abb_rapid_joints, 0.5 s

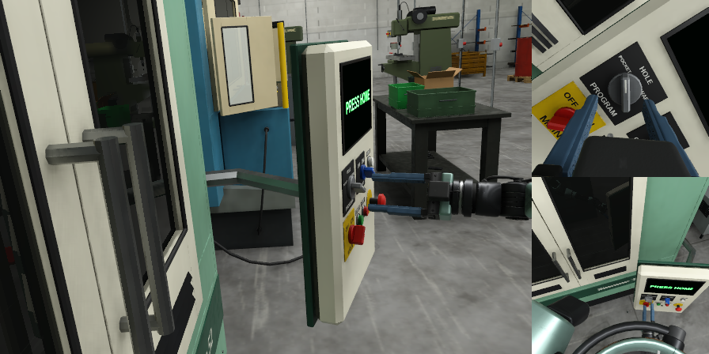R joints 113 28 -101 77 -44 45 13, 515 -155 1010, 92 38 0, 23 -56 80, 52. Torso joints 770. Camera 35 562 1302, 72 -64 -28, -68 -73 -8
MoveAbsJ [113.2,28.1,-100.7,76.5,-43.6,45.4,12.9], vmax, fine, tool0;
g_MoveTo 51.6;
Set_torso [769.9];

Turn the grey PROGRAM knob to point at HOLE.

MoveAbsJ [109.1,27.0,-97.1,76.0,-45.1,44.1,7.1], vmax, fine, tool0;
